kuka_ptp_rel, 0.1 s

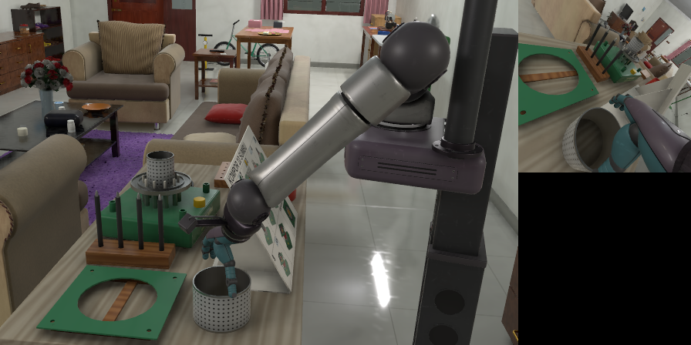R joints -95 76 -43 96 19 38 106, 351 310 96, 0 0 -100, 65 -76 0, 96, tips 15 -30 113, 21 123 113, 4 123 114, -12 124 111, -29 120 89. Torso joints 858. Base. Camera -3 1185 666, 28 -89 -35, -95 -31 3

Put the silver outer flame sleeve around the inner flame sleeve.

PTP_REL {A1 0.26, A2 0.93, A3 0.36, A4 -0.63, A5 0.24, A6 -0.30, A7 0.29}
SET_little({little_x 0.1, little_y -1.1, little_z 0.7})
